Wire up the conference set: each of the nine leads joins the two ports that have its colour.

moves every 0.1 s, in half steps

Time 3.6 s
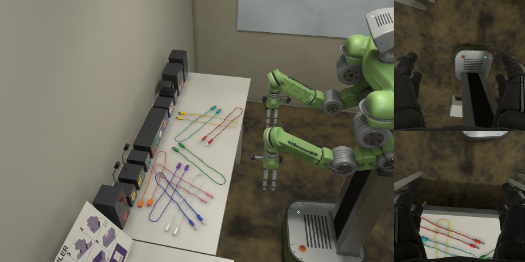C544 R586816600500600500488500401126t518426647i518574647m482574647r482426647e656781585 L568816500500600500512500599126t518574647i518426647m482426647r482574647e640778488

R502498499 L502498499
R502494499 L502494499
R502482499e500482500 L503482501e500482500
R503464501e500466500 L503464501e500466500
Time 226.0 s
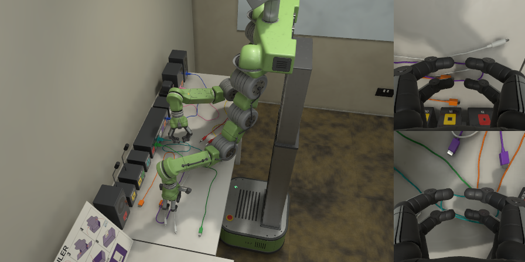C544 R466830572506594467401500484014t518485631i518515630m482515631r482485630e533783621 L460832475500600500477500403015t519515630i518485630m482484630r482515630e520787521

hold
hold
R503500501
B501503500
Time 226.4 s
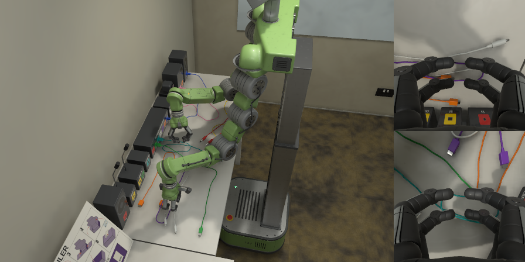C544 R466830572505594466401500484014t518485631i518515630m482515631r482485630e533783621 L460831476500600500477500403015t519515630i518485630m482484630r482515630e520787521

B502513500
B504526500
B506537501
B507542501
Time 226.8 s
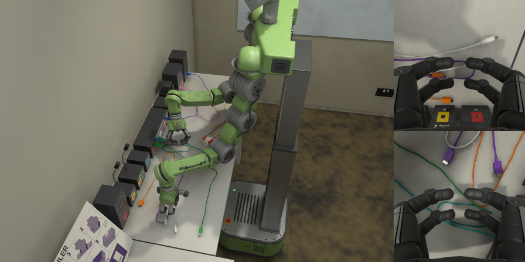C544 R463829564505594465401500484014t518485631i518515630m482515631r482485630e529783612 L456830468499600500477499403015t519515630i518485630m482484630r482515630e516787511

B506541501
B505533500
B503521500
hold
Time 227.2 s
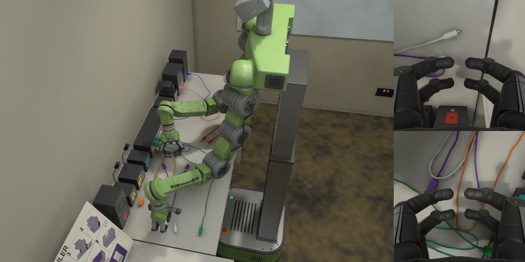C544 R456830547506594467401500484014t518485631i518515630m482515631r482485630e524784599 L450833451500600501477501403015t519515630i518485630m482484630r482515630e511787498

hold
hold
hold
hold
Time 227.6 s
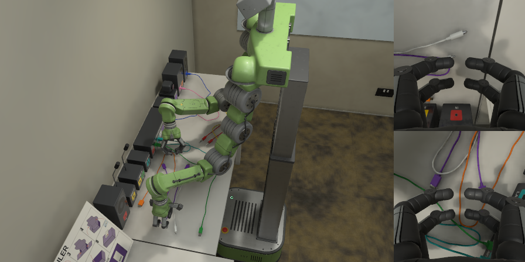C544 R457829551505594466401500484014t518485631i518515630m482515631r482485630e524784599 L451830454499600500477500403015t519515630i518485630m482484630r482515630e511787498

hold
hold
hold
hold
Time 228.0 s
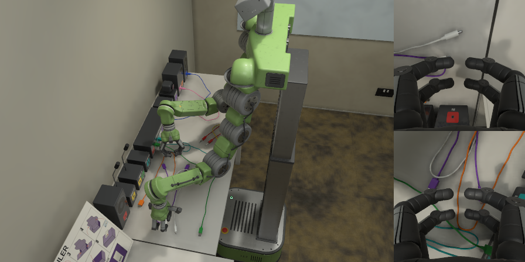C544 R456830548506594467401500484014t518485631i518515630m482515631r482485630e524783599 L450832452500600501477501403015t519515630i518485630m482484630r482515630e511787498

hold
R504506507
R504520507
R502540503 L501500497
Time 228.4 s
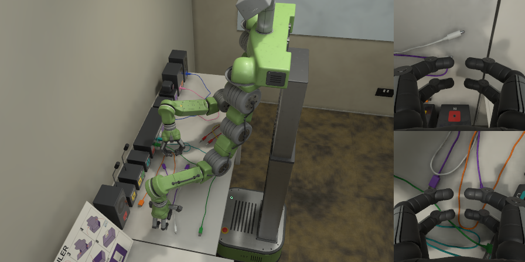C544 R457832550506594466401500484014t518485631i518515630m482515631r482485630e524784599 L451831453500600500477500403015t519515630i518485630m482484630r482515630e511787498

R501554502
R502550503
R504536503
R504518503
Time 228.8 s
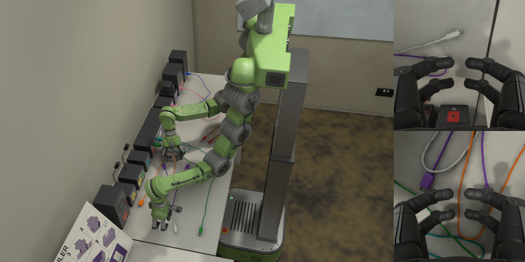C544 R457842550506594466401500484014t518485631i518515630m482515631r482485630e525785600 L450832452500600500477500403015t519515630i518485630m482484630r482515630e511787498

R504506503
hold
hold
R501510506
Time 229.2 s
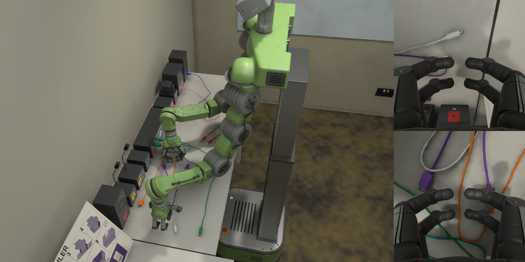C544 R457843550506594466401500484014t518485631i518515630m482515631r482485630e525786600 L450831453500600500477500403015t519515630i518485630m482484630r482515630e511787498

R501524513
R500530512
R501524506e501514502 Le499498498
R504512503
